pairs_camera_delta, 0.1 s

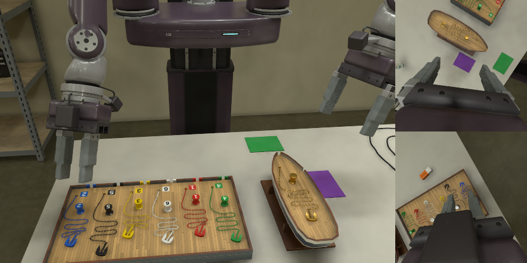R -213 73 576, -10 100 0, -97 -9 23, 34. L 285 -26 636, -32 89 32, -41 -43 81, 94. Camera 493, 0 -85 -52

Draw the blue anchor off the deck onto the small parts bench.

R: position x=+0 y=+49 z=-9 rotation rx=-0.6 ry=-2.2 rz=+0.9 | L: position x=+0 y=+0 z=+0 rotation rx=+0.1 ry=+0.0 rz=+0.0
